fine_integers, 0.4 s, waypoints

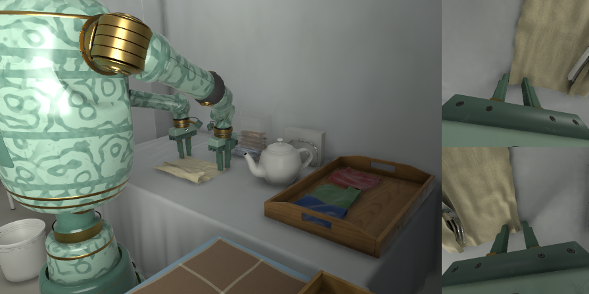R 557 -25 15, 2 5 -100, 100 0 2, 29. L 557 194 15, 1 -4 -100, -100 0 -1, 28. Base. Camera -332 -884 495, 68 66 -31, 69 -72 -5
55687,-2478,1454,-22081,-22098,-735,2874,55687,19437,1463,22107,-22033,594,2836,0,0,0

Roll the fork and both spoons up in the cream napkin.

55746,-2486,1254,-22103,-22105,-744,2583,55687,19421,1324,22111,-22051,604,2836,1,3,0
